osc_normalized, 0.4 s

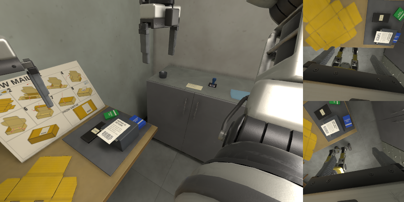R 348 -371 373, 0 0 -100, 0 -100 0, 110. L 403 -12 326, 0 0 -100, 0 -100 0, 110. Base. Head -47 35. Camera 100 -65 473, 56 -60 -57, -73 -68 0

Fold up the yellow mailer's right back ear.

[0.000, 0.000, 0.000, 0.000, 0.000, 0.000, -1.00, 0.000, 0.000, 0.000, 0.000, 0.000, 0.000, -1.00, 0.000, 0.000, 0.330, 0.000, 0.000]
